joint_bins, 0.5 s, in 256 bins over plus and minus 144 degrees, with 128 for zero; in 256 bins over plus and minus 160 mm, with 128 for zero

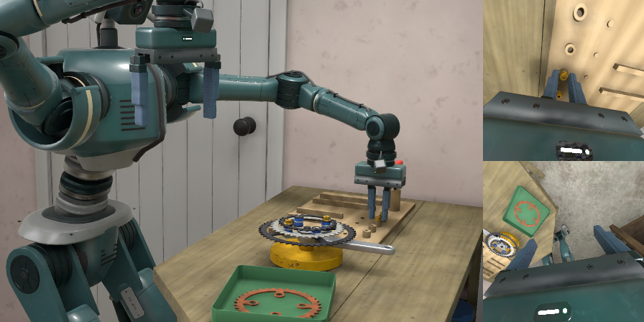R joints 147 57 -128 82 -63 106 -138, 436 -400 1206, 0 1 -100, -39 -92 0, 110. L joints 87 44 -100 70 92 -78 -64, 558 321 892, 0 0 -100, -100 0 0, 20. Torso joints 401. Base. Camera 945 -1261 1339, -42 89 -20, 90 43 1

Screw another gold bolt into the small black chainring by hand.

128 128 128 128 128 128 128 255 128 128 128 128 128 127 128 19 128 128 128 128
